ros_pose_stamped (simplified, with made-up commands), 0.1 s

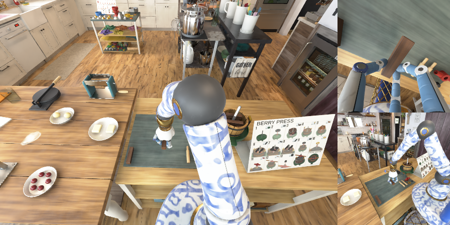R 418 179 116, 0 1 -100, -5 -100 -1, 15, tips 0 -23 146, 6 11 141, -5 11 142. Base. Camera 19 153 795, 68 1 -74, 2 -100 0
pose: {position: {x: 0.4182, y: 0.1787, z: 0.1159}, orientation: {x: -1.000, y: 0.023, z: -0.001, w: 0.005}}
gripper: {position: 0.0152}
thumb: {thumb_x: 0.0000, thumb_y: -0.0232, thumb_z: 0.1460}
index: {index_x: 0.0057, index_y: 0.0106, index_z: 0.1411}
middle: {middle_x: -0.0049, middle_y: 0.0106, middle_z: 0.1415}
base: {forward: 0.0000, left: 0.0000, turn_left: 0.000}

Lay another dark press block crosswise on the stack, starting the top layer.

pose: {position: {x: 0.4343, y: 0.1302, z: 0.1366}, orientation: {x: -1.000, y: 0.028, z: 0.000, w: 0.002}}
gripper: {position: 0.0122}
thumb: {thumb_x: 0.0000, thumb_y: 0.0078, thumb_z: 0.1285}
index: {index_x: -0.0141, index_y: -0.0084, index_z: 0.1226}
middle: {middle_x: 0.0160, middle_y: -0.0094, middle_z: 0.1212}
